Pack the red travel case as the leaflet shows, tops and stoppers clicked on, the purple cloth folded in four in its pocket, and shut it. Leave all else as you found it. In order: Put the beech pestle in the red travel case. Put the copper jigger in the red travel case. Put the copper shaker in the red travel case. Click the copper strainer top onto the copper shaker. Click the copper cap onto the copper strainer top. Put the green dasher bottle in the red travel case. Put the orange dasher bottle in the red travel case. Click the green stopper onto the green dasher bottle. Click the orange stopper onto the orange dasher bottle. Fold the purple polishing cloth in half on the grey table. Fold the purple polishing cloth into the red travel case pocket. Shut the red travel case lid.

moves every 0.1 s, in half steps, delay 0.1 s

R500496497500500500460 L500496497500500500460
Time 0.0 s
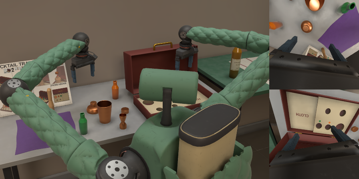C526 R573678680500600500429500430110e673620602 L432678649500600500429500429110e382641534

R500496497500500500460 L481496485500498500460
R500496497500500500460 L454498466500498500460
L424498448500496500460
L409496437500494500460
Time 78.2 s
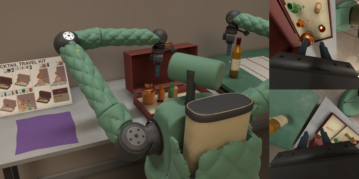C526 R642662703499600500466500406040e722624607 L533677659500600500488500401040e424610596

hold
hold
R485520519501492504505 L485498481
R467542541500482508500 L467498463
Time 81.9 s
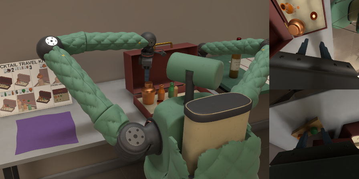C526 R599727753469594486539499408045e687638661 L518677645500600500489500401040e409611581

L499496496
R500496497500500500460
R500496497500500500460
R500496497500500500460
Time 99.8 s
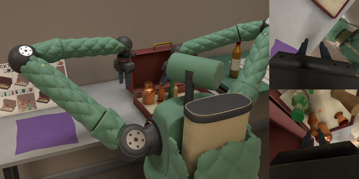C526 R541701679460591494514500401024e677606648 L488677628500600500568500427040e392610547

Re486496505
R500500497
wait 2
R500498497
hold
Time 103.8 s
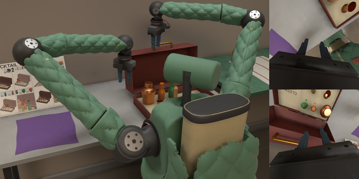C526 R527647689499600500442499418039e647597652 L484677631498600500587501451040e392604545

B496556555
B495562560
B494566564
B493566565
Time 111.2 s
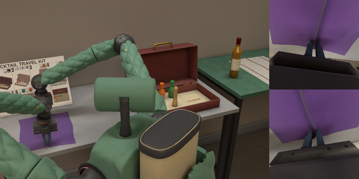C526 R373734640500600500405500470011e489628648 L394734575500600500595500530007e345618476

R500502497500500500497 L500504497500500500497
hold
R501502499500500500497
hold
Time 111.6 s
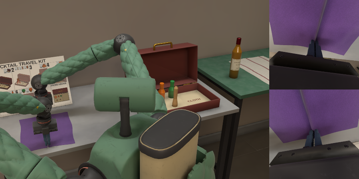C526 R373734640500600500405500470002e489628648 L394734575500600500595500530002e345618476

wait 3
R500470497500500500505e496504501 L500472497e503494495
R502436496e504492496 L500438497e507478483
R502402496e509476492 L503404497e509470471
R503392495e508470488 L503394495e507470469
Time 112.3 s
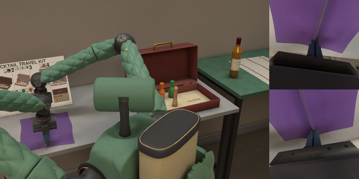C526 R372729640500600500405500470002e491626647 L393729576500600500595500530002e346615474

R502390496e504472486 L500392497e509472471
R500392497e502474485 L497394500e510474475
R500396497e501476486 L500394500e511476477
R503398497e501476486 L503398500e512476481
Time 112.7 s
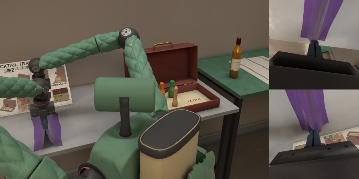C526 R373707639500600500405500470002e496618644 L393707575500600500595500530002e349607466

R518418502e510482493 L517420504
R536454508e522496504 L536456508
R553502514 L554502516
R563540519 L563540519
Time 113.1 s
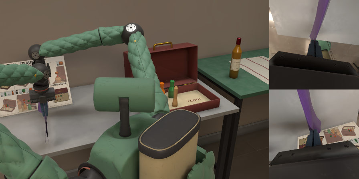C526 R377691640500600501405500470002e502613643 L397691576500600500595500530002e353601464

R565558522 L565558522
R565558519 L565560519
R568560517 L568560517
R566556516 L566558516e520516573
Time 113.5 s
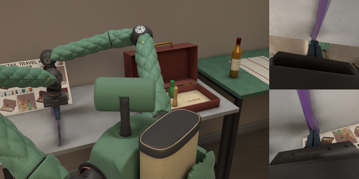C526 R390702645500600500405500470002e514617647 L410702581500600499595500530002e357602476

R567558518 L568560517e524518578
R565556519 L565558519e525522576
R568560519 L565560519e525526579
R567560518e544544522 L565560519e528526579
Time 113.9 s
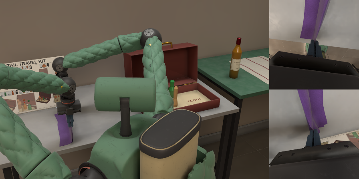C526 R403714649500600500405500470002e525623651 L424714585500600499595500530002e362603490

R567558518e546544521 L567560518
R564554518e542542516 L564554518
R557540516e538536512 L559540515
R549526513e535530509 L552526513
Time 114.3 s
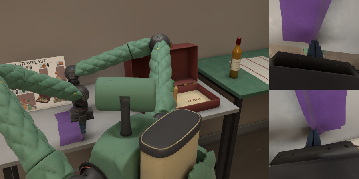C526 R417727654500600500405500470002e537630655 L438727590500600499595500530002e370607505

R545514511e531524507 L545514511
R541508509501500499528e529522506 L539508511501500499528
R527502506 L525504507
hold
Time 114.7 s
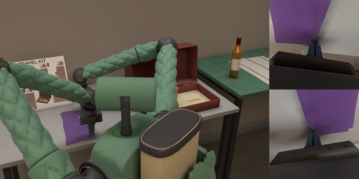C526 R427732656500600501405500470002e547635656 L447732593500600500595500530002e376608513

hold
hold
hold
hold
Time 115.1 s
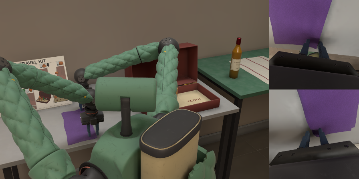C526 R428732657500600501405501470030e548636656 L448732593500600500595500530030e376609514

hold
L500492497
L500468497
R500490497 L497444497501498501540
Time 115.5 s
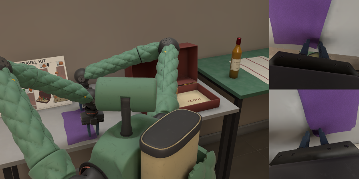C526 R428732657500600501405500470030e548636656 L448732593500600500595500530030e376609514

R500466497 L490444501501488501540
R502442496500498500540 L484460503500478500540
R506442492500488500540 L478478506500470500522
R508460488500478500540 L474488507500466500500
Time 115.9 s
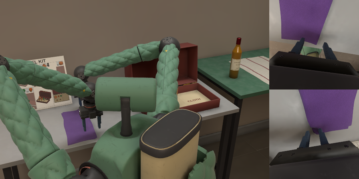C526 R428726657500600501405500469030e549634655 L447722594500600500593500538071e376604509

R511478485500468500539 L471490510500462500500
R511486482500462500500 L471490510500462500500
R514490480500460500500 L470492508500462500500
R514490480500462500500e505518506 L471492507500462500500
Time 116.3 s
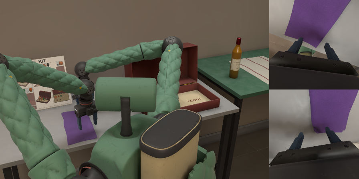C526 R430721654500600501413500450075e553634654 L441721596500600500580500561076e377601507

R515490481500460500500 L473492508500462500500
R515492481499460499500 L471492510500462500500
R512490481501462499500 L473492508500462500500
R512490481501462499500 L470490508500462500500
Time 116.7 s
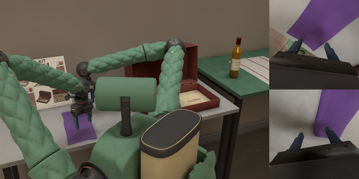C526 R433720651500600500431500428075e556636654 L435720598500600500561500580076e379598506

R514490480500460500500 L471490507501462501500
R515492481499462499500 L473492508501464501500
R515492481500462500500e507516505 L471492510500462500500e514496506
R512492481500460500500e507516505 L470494511500462500500
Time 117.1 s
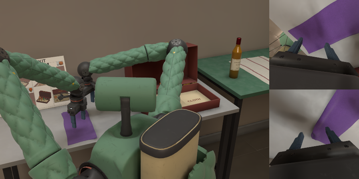C526 R435718647500600500453500411075e559637654 L429718600500600500537500593076e381595504

R513492478500460500500e504516504 L468494512500462500500
R511492477500462500500 L469494517500464500500
R510494472500462500500 L465498521500464500500
R507496469500462500500 L463500525501464499500
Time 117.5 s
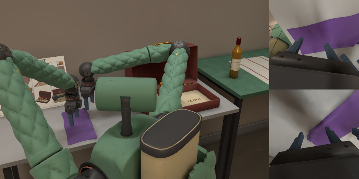C526 R438718643500600500480500402075e562640654 L422718604500600500510500599076e384593504

R505498463500464506500 L460502530500462497500
R501500456498466515500 L458504535502464496500
R498500453497468521500 L460506536502466496500
R496502447496468522500 L464506535501470499500
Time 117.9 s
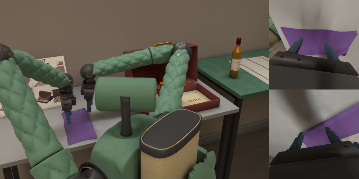C526 R439718636495600500507500400075e565642654 L414719610502600500484500599076e384595507

R495504446496470522500 L477502523501482499500
R494506449496474520500e518536505 L490500507500492500500
R496502466498484513500
R498498486
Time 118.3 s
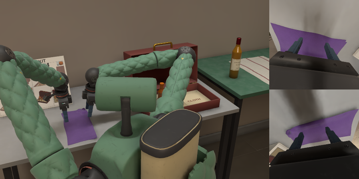C526 R438719626480598495528500404075e571648654 L409720616504600501469500595076e384597509

hold
hold
R500516497 L506516500
R499536496 L510536499
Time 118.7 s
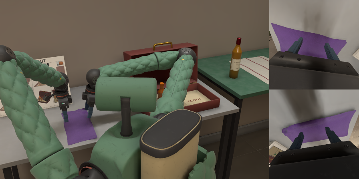C526 R437719625479597494530500405075e571649655 L409720616503600501469500595076e384597509

R497550494 L513548499
R497548494 L510546499
R499534496 L507536499
R502524496 L503524497
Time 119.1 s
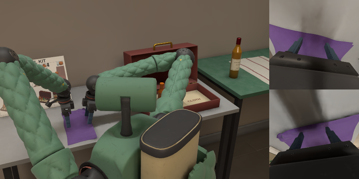C526 R437730624479598494530500405075e569650656 L411730616504600501469501595076e385600514

R502516496 L500514497
R500514497 L500514497
L501508499
hold
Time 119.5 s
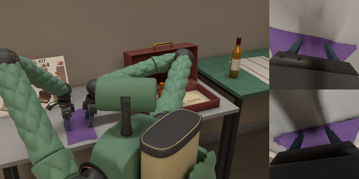C526 R437734624479597494530500405075e568651656 L411734616503600501469500595075e385603516

R500500497
R500500497500500500495 L500500497500500500495
hold
hold
R500500497500500500495 L502500496500500500495
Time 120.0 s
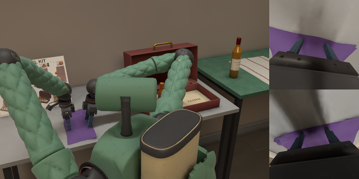C526 R437734624479597493530500405071e568651656 L411734616503600501469500595071e385603516

hold
R501500499500500500495 L500500497501500499495
hold
R500500497500500500495 L500500497500500500495
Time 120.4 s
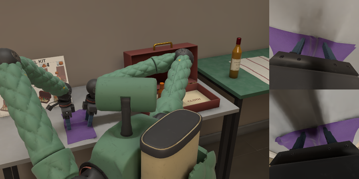C526 R437734624479597493530500405061e568651656 L411734616503600501469500595061e385603516

hold
R500500497500500500495 L501500499500500500495
hold
R500500497500500500495 L500500497500500500495
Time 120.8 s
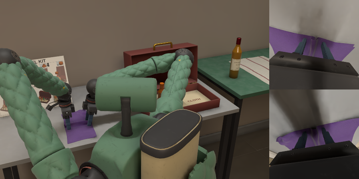C526 R437734624479597493530500405051e568651656 L411734616503600501469500595051e385603516

hold
R502500496500500500495 L502500496500500500495
hold
R500500497500500500495 L500500497500500500495
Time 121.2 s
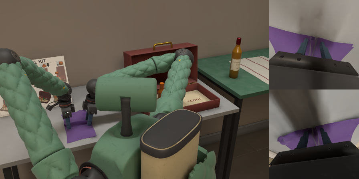C526 R437734624479597493530500405041e568651656 L411734616503600501469500595042e385603516

hold
R500500497500500500495 L500500497500500500495
hold
R500500497500500500495 L500500497500500500495
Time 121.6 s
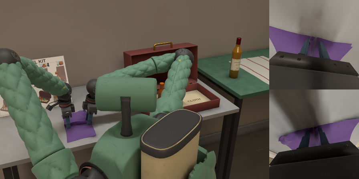C526 R437734624479597493530500405032e568651656 L411734616503600501469500595032e385603516

hold
R501500499500500500495 L500500497501500499495
hold
R500500497500500500495 L502500496500500500495
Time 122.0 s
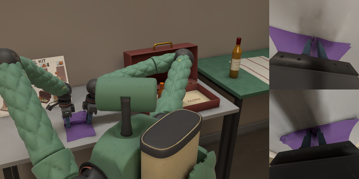C526 R437734624478597493531500405022e568651656 L411734616503600501469500595022e385603516

hold
R500500497500500500495 L501500499500500500495
hold
R500500497500500500496 L500500497500500500496
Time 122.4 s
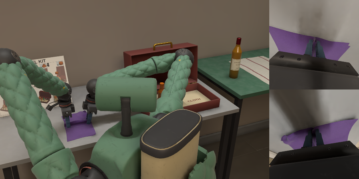C526 R437734624478597493531500405013e568651656 L411734616503600501469500595013e385603516

hold
R501500499500500500497 L500500497500500500497
Re498512504
hold
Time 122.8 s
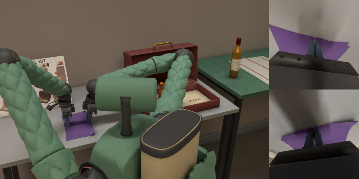C526 R437734624478597493531500405009e568651656 L411734616503600501469500595004e385603516

hold
R502500496501500499497 L500500497500500500497
R502500496501500499505
R500500497500500500505
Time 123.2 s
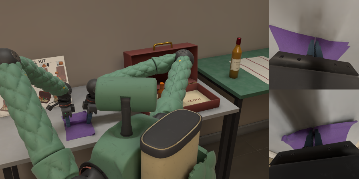C526 R437734624478597493531500405008e568652656 L411734616503600501469500595003e385603516

L500500497500500500505
hold
hold
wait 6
R500470497 L502472496
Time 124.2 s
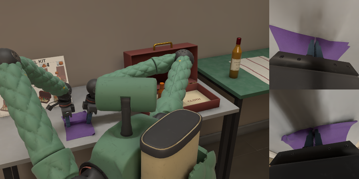C526 R437734624478597493531500405008e568652656 L411734616503600501469500595004e385603516

R500440497 L502442496
R500416494 L502416496
R500408492 L500408494
R496404490e503480495 L499404490500500503500
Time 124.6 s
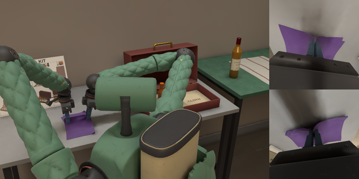C526 R437724624478597493530500405007e570650655 L412725616503600501469500595003e386598512

R495404488500498503500 L498404483498498504500
R495402483497496505500 L497400479498496507500
R494400478498496507500 L497402476497496508500
R494400476498496507500 L494400473497496508500
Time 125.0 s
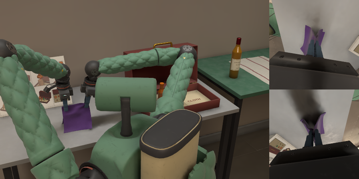C526 R436705622476597492532500405007e572645653 L411705614500600501468499595003e389589503

R493400477498496507500e496478493 L493400471497496508500
R493402477497496505500e495480494 L493400471497496508500
R493402477497496505500e493476493 L496402474495496510500
R494400476497494505500e493472493 L496402474495496510500
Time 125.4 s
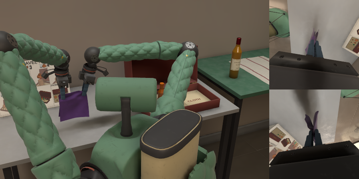C526 R434684618472595490534500406007e572639651 L410685608494600499465499594003e394579493

R494400476498496507500e492472491 L494402473497496508500
R493400477498496507500e492472491 L494400473497496508500
R493404477498496507500 L494402473497496508500e508488479
R493416480497496505500 L497416476497496508500e487500488
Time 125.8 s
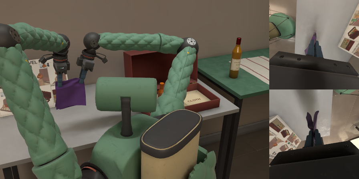C526 R433664613468594487537500407007e571632648 L409665603488599496463499593003e400572485

R495432483 L495434480497496505500
R498462489499498501500 L496464487
L499484496
R501496499
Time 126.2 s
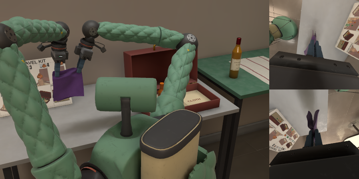C526 R432651610466593485539500408007e570627646 L408651600484599494461500592003e399570480

hold
hold
hold
hold
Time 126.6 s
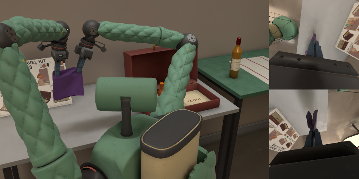C526 R432650610466593485539500408007e570627646 L408651600484599493461500592003e400570480

hold
hold
B498498501
B495495501
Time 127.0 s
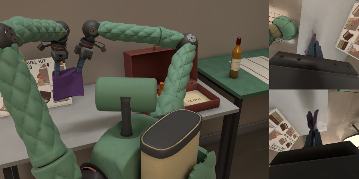C526 R432650610466593485539500408007e570627646 L408651600484599493461500592003e400570480

B492490500
L504496496 B488485499
B485481500
B482477500
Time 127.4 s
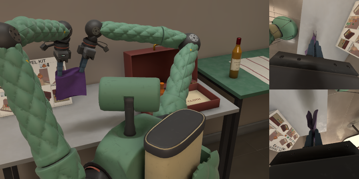C526 R436650611466593485539500408007e575627647 L413651601485599494461500592003e405570481

B478473500
B474468500
B472465500
B469462500
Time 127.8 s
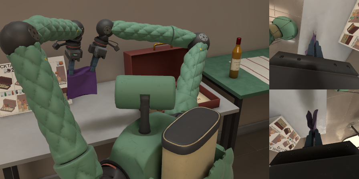C526 R450651615466593485539500408007e588627651 L426651604485599493461500592003e418570484

B466458499
B464455499
B462452500
B460450500
